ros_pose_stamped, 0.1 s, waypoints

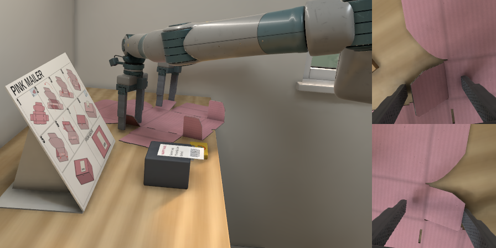R 768 -231 28, -1 14 -99, 4 -99 -14, 101. L 758 41 17, 0 5 -100, 4 -100 -5, 99. Base. Camera 37 1199 475, 39 -87 -31, -90 -43 8
right_pose: {position: {x: 0.7684, y: -0.2313, z: 0.0285}, orientation: {x: -0.998, y: -0.018, z: 0.001, w: 0.068}}
right_gripper: {position: 0.1007}
left_pose: {position: {x: 0.7578, y: 0.0414, z: 0.0174}, orientation: {x: -1.000, y: -0.020, z: 0.001, w: 0.024}}
left_gripper: {position: 0.0994}
base: {forward: 0.0000, left: 0.0000, turn_left: 0.000}

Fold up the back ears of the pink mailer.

right_pose: {position: {x: 0.7682, y: -0.2168, z: 0.0484}, orientation: {x: -0.998, y: -0.018, z: 0.002, w: 0.062}}
right_gripper: {position: 0.0998}
left_pose: {position: {x: 0.7580, y: 0.0413, z: 0.0141}, orientation: {x: -0.999, y: -0.020, z: 0.002, w: 0.025}}
left_gripper: {position: 0.0999}
base: {forward: 0.0005, left: -0.0003, turn_left: -0.001}
